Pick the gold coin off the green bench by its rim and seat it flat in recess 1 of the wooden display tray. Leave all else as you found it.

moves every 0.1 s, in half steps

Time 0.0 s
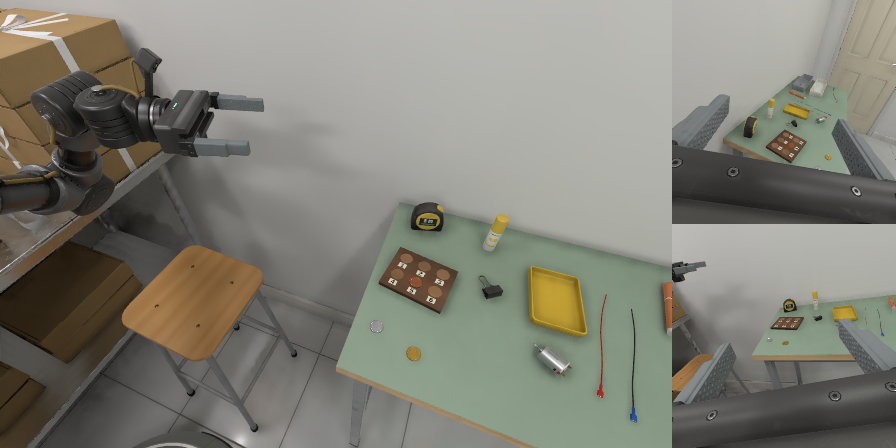C547 R534586218513507599599498487110e472600119 L473567363600507498498504400110e368609380

L500500500500500500460
L508506493503506504460
L519518481507516508460
L538534464509526512460
L554550450513532514460
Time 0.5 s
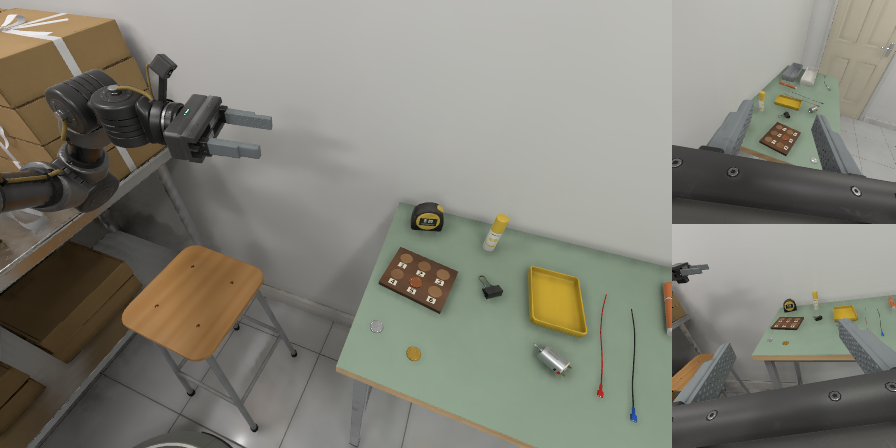C547 R534586218514507599599498487110e472600119 L478571358598513487486508401056e370607381

L566560440515536515471
L567562439514536517500
L566564438514536517500
L564562437514536517500
L564564437516536518500e593494491
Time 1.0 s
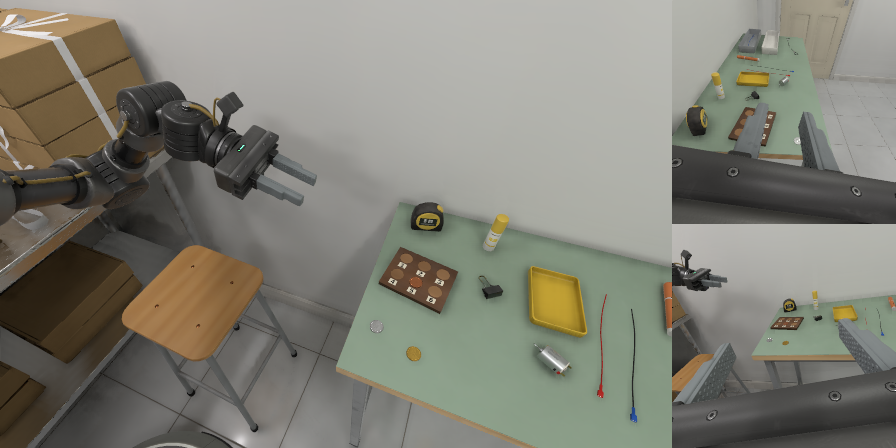C547 R534586219514507599599498487110e472600119 L494586343587529461456516412034e387606382

L563564439516536518500
L563566439514538517500
L563566439514538517500e595476488
L563566439514536517500e594462490
L562566440516534518500e592452491
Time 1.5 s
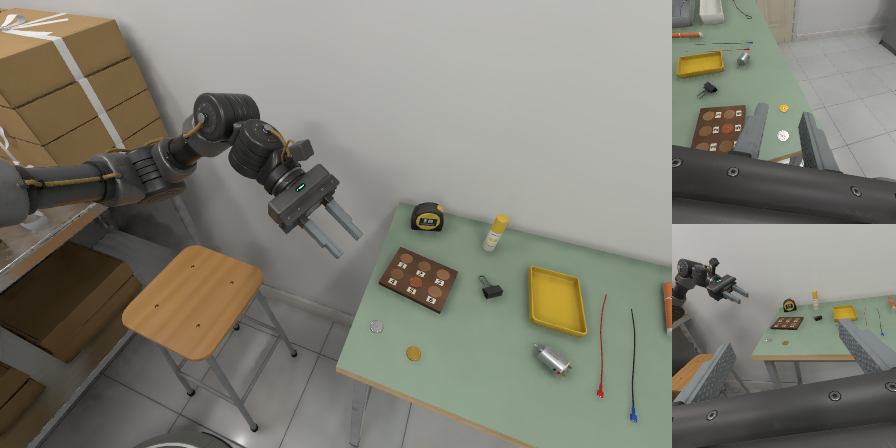C547 R534586219514507599599498487110e472600119 L509601330569544442430517430034e411602379

L561568442516534518500e597452480
L561570442516536518500e603444474
L561570442514536517500e604434468
L560570444514536517500e609420459
L557574445514534517500e615418439
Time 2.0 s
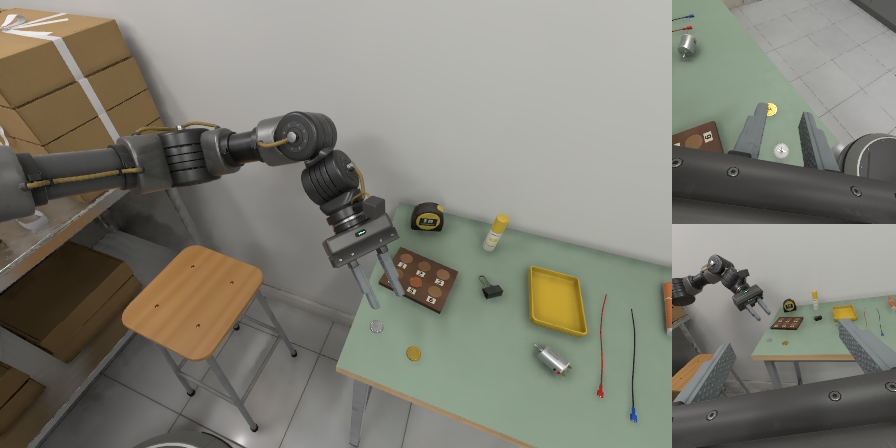C547 R534586219514507599599498487110e472600119 L525620314538561431409511460034e436587372

L557576445516534518500e624416410
L547568455515530515500e617422397
L533554468514526512500e597432393
L520546479510522510500e582446383
R497498501 L518538483510518510500e576458359
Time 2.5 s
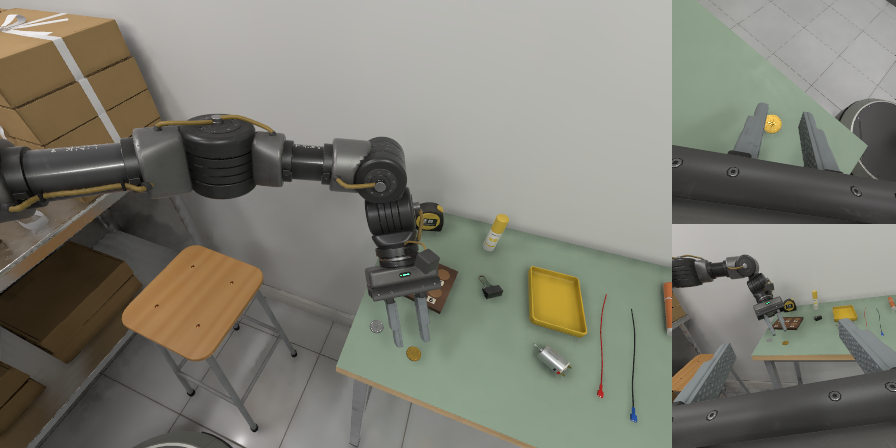C547 R534586219514507599599498487110e472600119 L534635305514570430401503483034e462570347

L520528488510516507500e557476369
L518520492511514506500
L507516495507512504500
hold
hold
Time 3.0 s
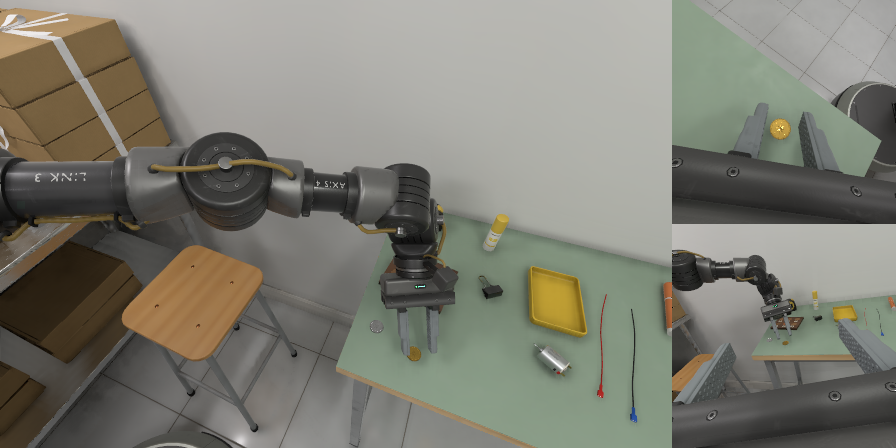C547 R534586218514507599599498487110e472600119 L537638303505574433400501493034e470567328

L499502502
hold
L498508499
L497522501e498510508
L496530500e493516508
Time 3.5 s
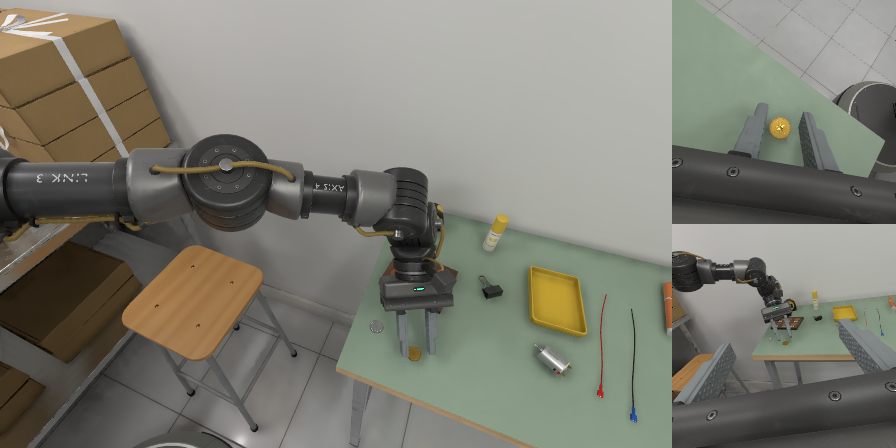C547 R534586218514507599599498487110e472600119 L537641303505575434400500493034e470568328

L497526501e493514508
L500518500e498512499
L500514500
L500512500
hold
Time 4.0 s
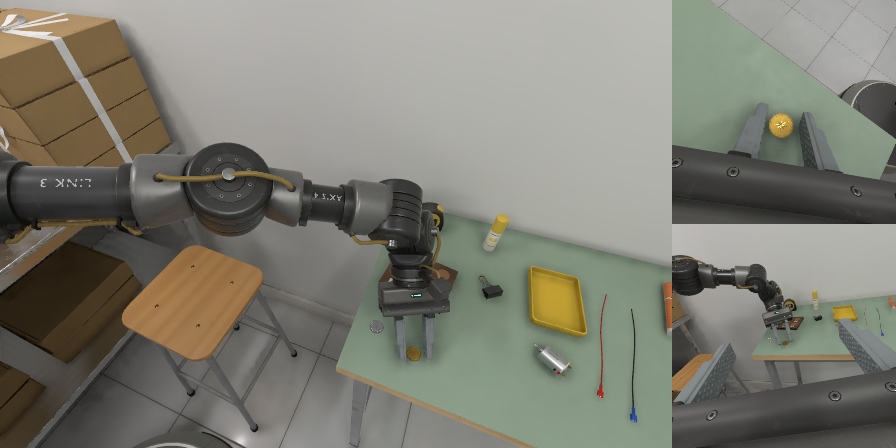C547 R534586218514507599599498487110e472600119 L536644303505574433400500493034e469571328

hold
hold
L501502503500500500497
hold
hold
L501502503500500500497
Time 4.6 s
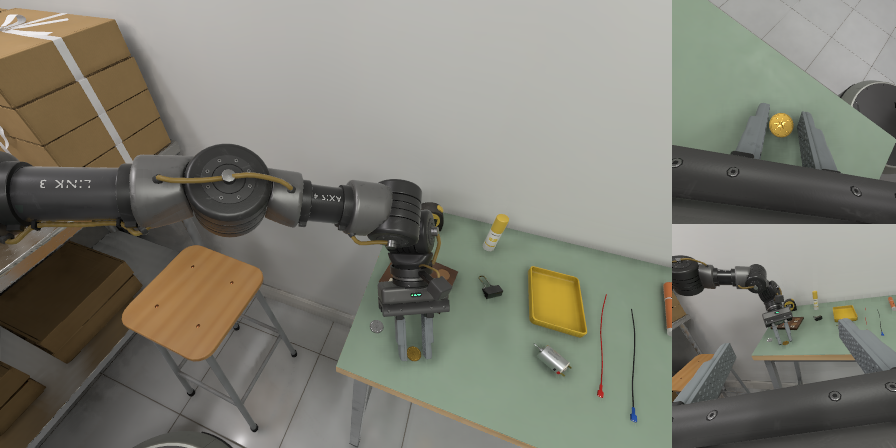C547 R534586218514507599599498487110e472600119 L536644303505574433400500492028e469571328

hold
L499502502500500500497
hold
L500502500502500501497
hold
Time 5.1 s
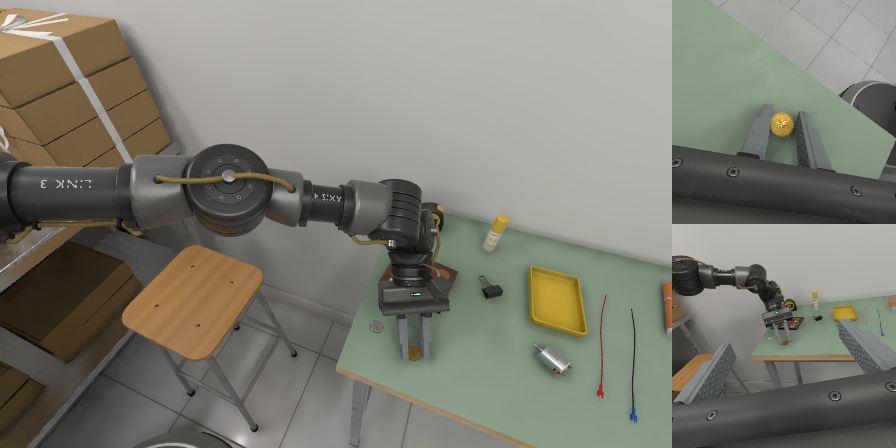C547 R534586218514507599599498487110e472600119 L536644303505574433400500492025e469571328

hold
hold
L500494500
L499486502500498500500e496482525
L500474504500488500500e486468563
L499462515500476500500e472466598
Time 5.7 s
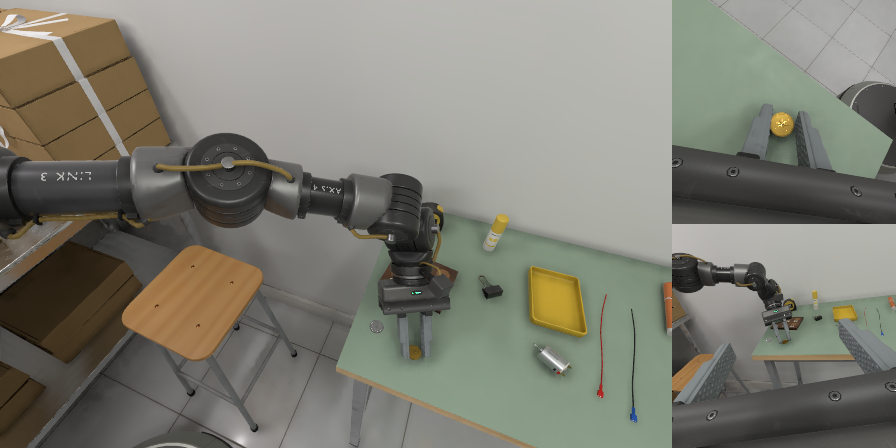C547 R534586218514507599599498487110e472600119 L537643303505575434400500491025e468568333

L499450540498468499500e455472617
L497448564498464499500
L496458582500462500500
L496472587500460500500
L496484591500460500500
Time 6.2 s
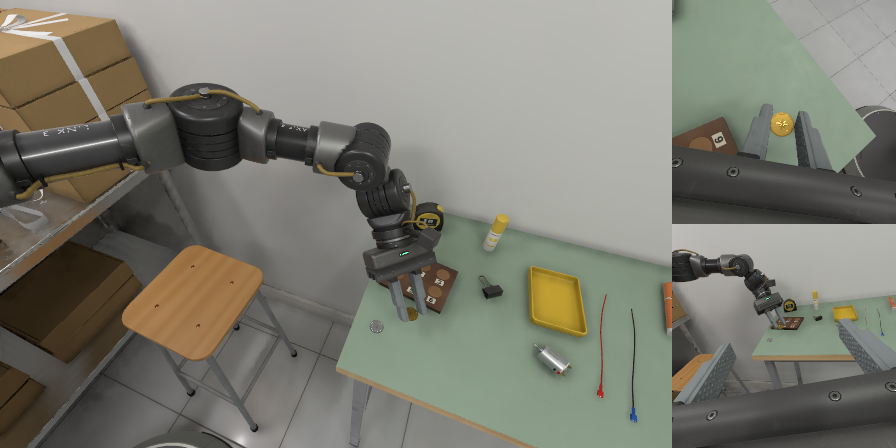C547 R534586218513507599599498487110e472600119 L536632318526575439408500460025e455564359

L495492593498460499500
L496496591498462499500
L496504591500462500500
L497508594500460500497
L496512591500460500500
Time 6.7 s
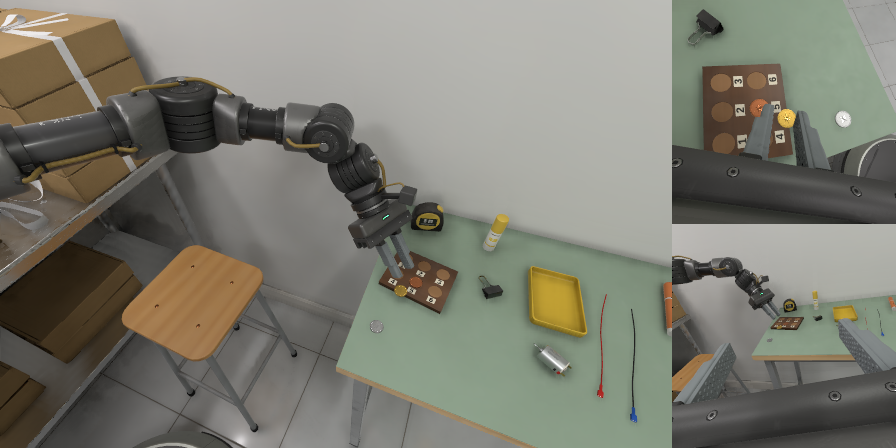C547 R534586218513507599599498487110e472600119 L535632341545574451426500432020e442567374

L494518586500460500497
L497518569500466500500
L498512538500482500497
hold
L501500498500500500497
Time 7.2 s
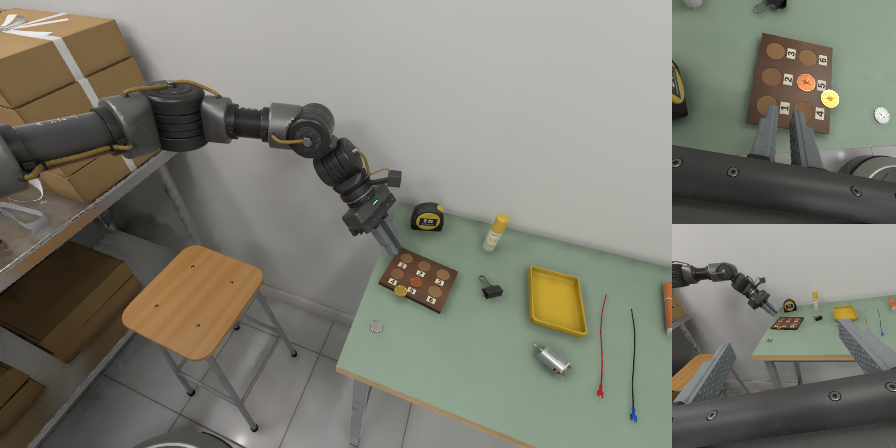C547 R534586219514507599599498487110e472600119 L534635355555574462443500418014e435570379

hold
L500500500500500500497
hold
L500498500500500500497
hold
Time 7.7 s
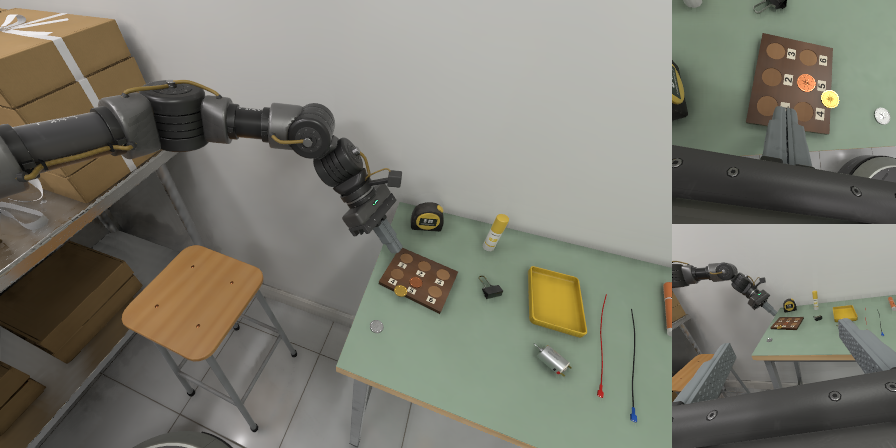C547 R534586218514507599599498487110e472600119 L534635355555574462443500418000e435570379

L500500496500500500534
L500500484
L502500467500498500500
L504500447500496500500
L506504435500496500500
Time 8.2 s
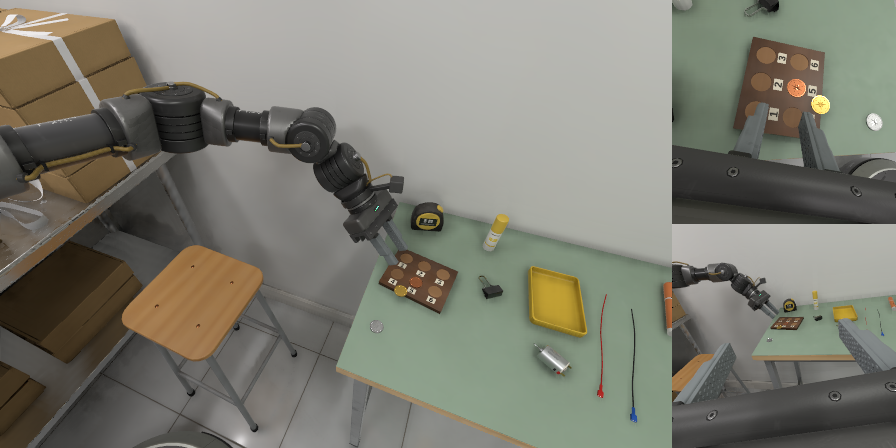C547 R534586218514507599599498487110e472600119 L535635351555574462444500417034e435571378

L506508430500496500500
L507512438
L505520453500496500500
L504524468
L501524482500496500500
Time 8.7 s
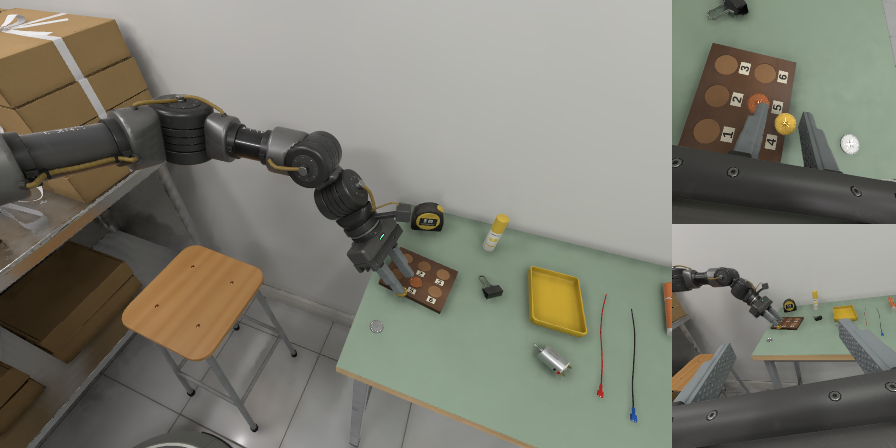C547 R534586218514507599599498487110e472600119 L536639336556574464447500415034e438575375

L499520493
L498516499
L500512500
hold
hold
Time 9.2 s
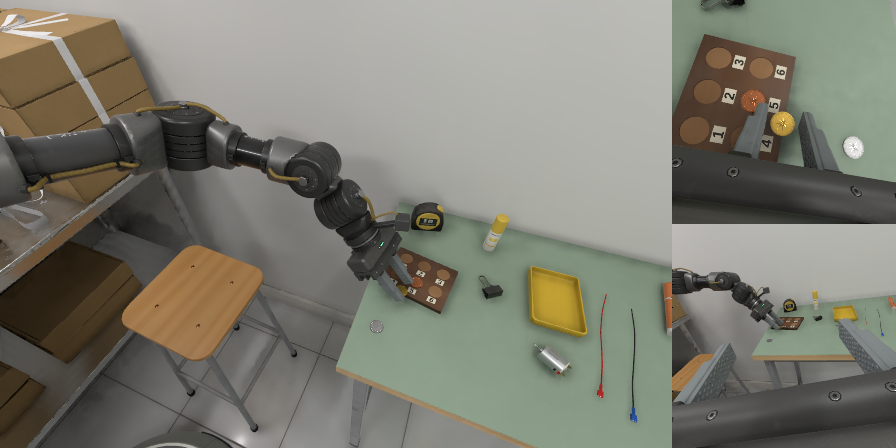C547 R534586218514507599599498487110e472600119 L536642335557574465448500415034e438577374

hold
L500504500500500500497
hold
hold
L500502500499500502497
hold
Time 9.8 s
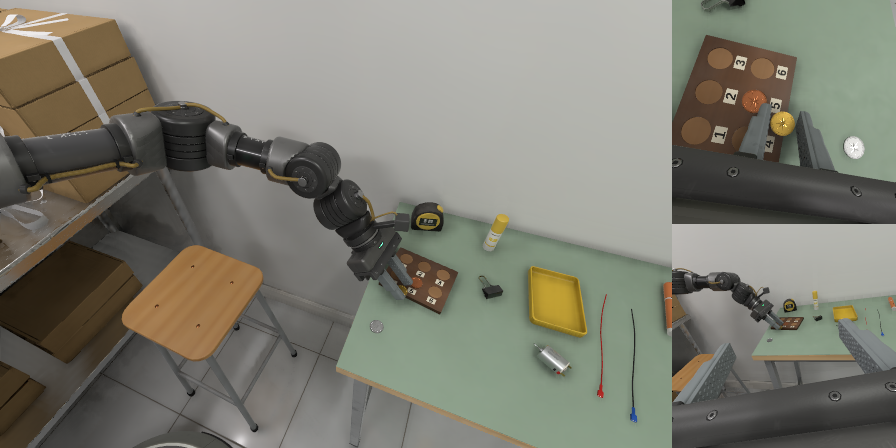C547 R534586218514507599599498487110e472600119 L536642335557574465448500415028e438578374

L500502500500500500497
hold
L498502499500500500497
hold
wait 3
L500496500
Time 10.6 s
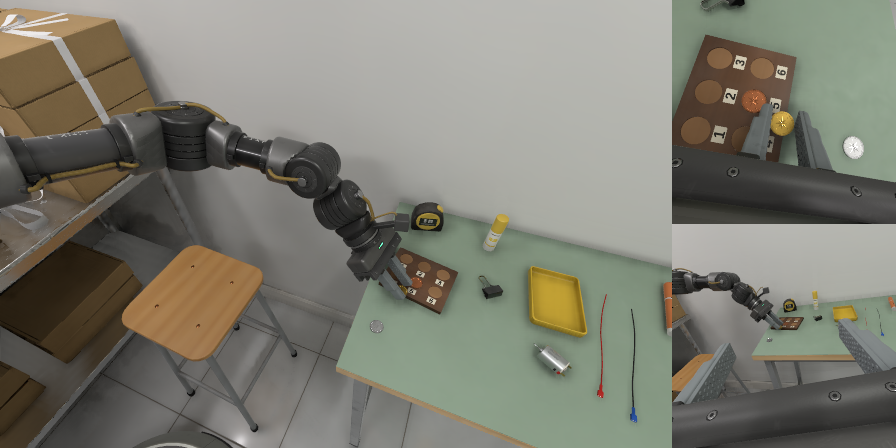C547 R534586218514507599599498487110e472600119 L536642335557574465448500415025e437578374

L500488500
L503478506
L505472516
L509474534
L514482551
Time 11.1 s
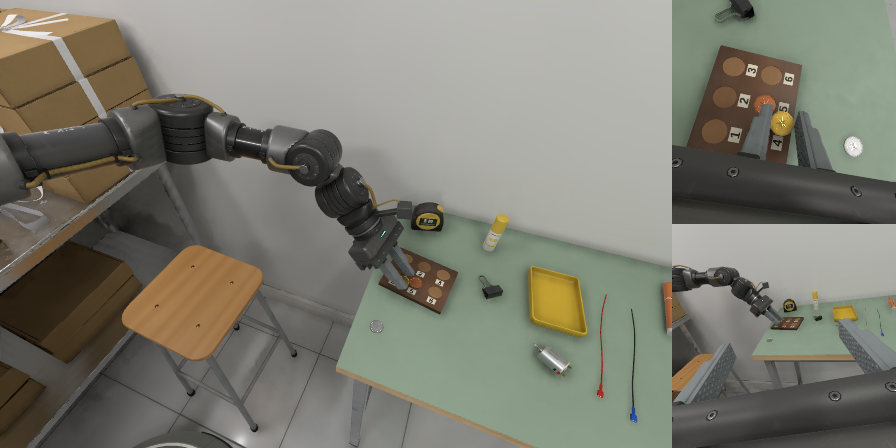C547 R534586218514507599599498487110e472600119 L537637339557574465448500415025e438575375

L518490560
L519498561
L517506557
L515510552
L511514538
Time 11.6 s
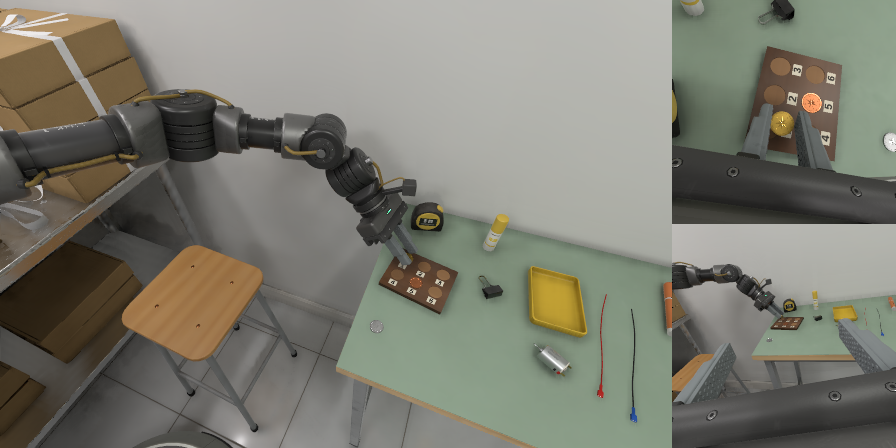C547 R534586218514507599599498487110e472600119 L542638353557574465448500415025e440572374

L507514524
L502508513
hold
L500500500
hold
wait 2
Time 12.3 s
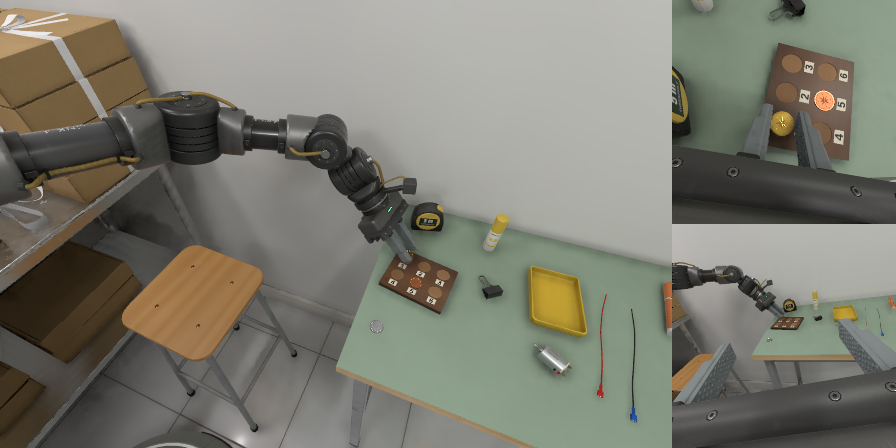C547 R534586218514507599599498487110e472600119 L542639355557574465448500415025e442572372

L498506499
L498512499
L498514499
L500512500
L500508500
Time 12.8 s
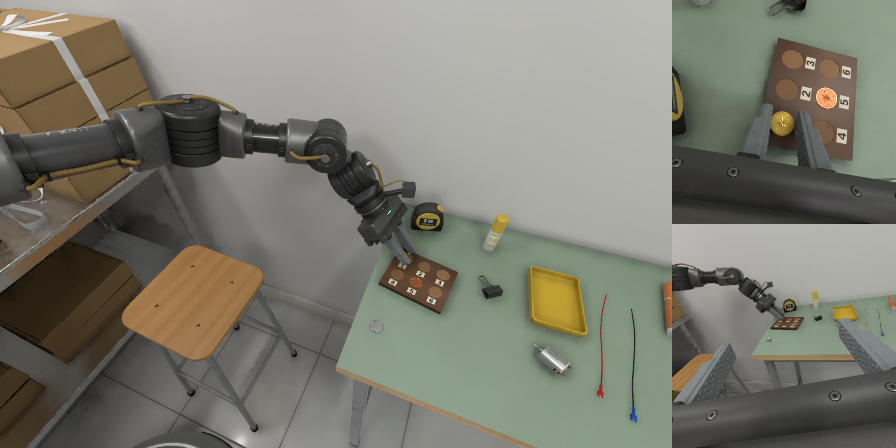C547 R534586218514507599599498487110e472600119 L542641355557574465448500415025e442574372

hold
L500502500
hold
hold
L500502500500500500505
hold
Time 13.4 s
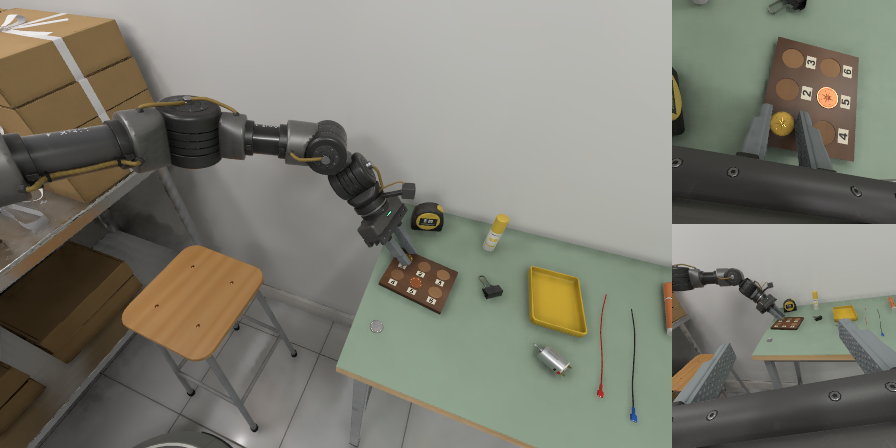C547 R534586218514507599599498487110e472600119 L542642355557574465448500415026e442574372

hold
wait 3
L500494500
L497480501500500500520
L493448505
L483420511
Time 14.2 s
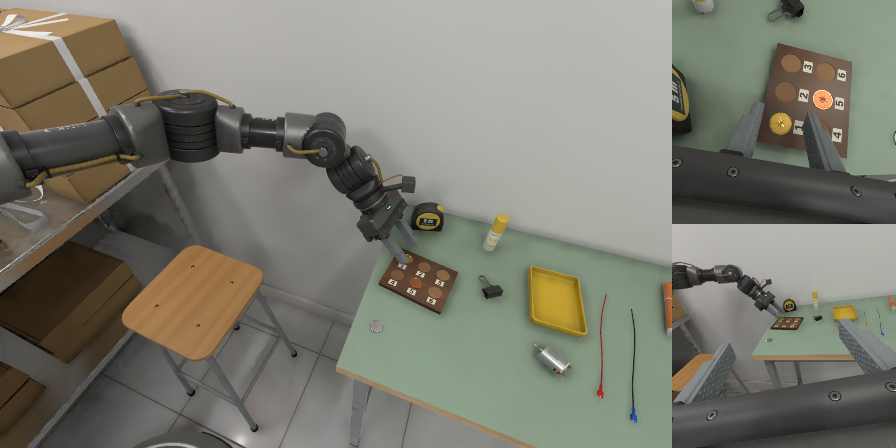C547 R534586218514507599599498487110e472600119 L541636356557574465448500415050e441572373

L472410519
L464424521
L474456515
hold
hold
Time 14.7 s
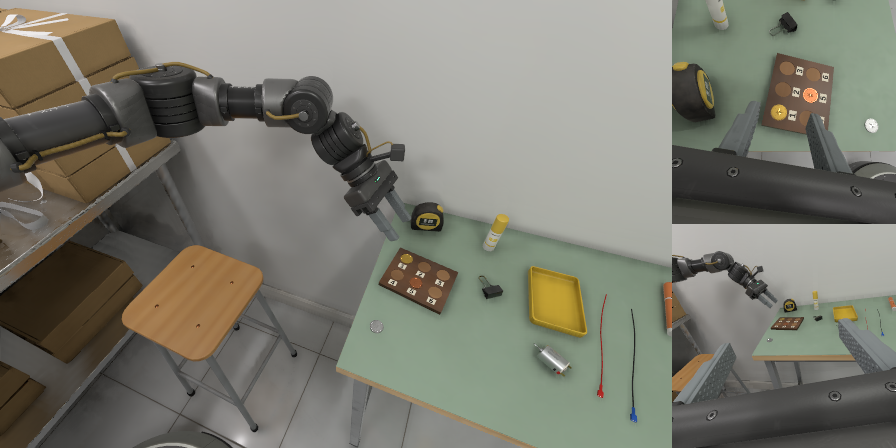C547 R534586218514507599599497487110e472600119 L535623359558574465448500415050e434565380

hold
L500500500
hold
hold
hold
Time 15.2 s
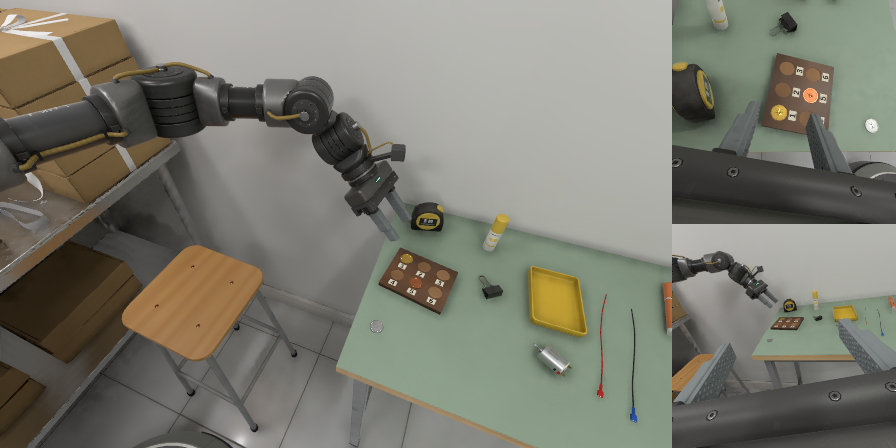C547 R534586218514507599599498487110e472600119 L536624359557574465448500415050e434565380

hold
hold
hold
hold
hold
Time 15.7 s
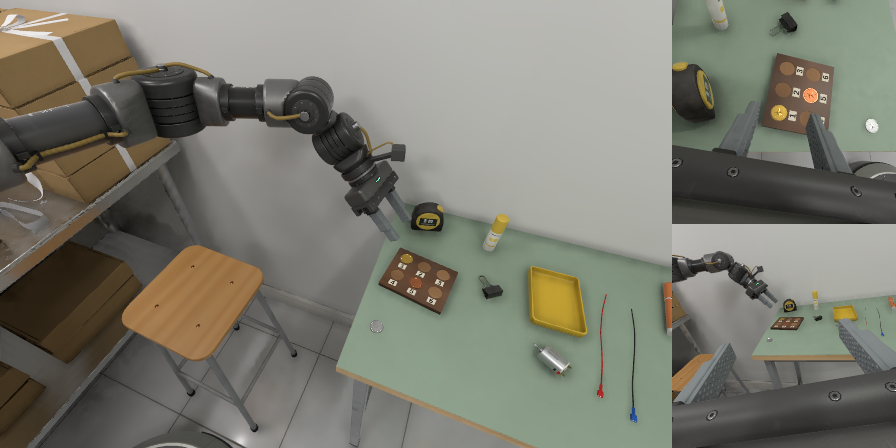C547 R534586218514507599599498487110e472600119 L536624359557574465448500415050e434565380

done
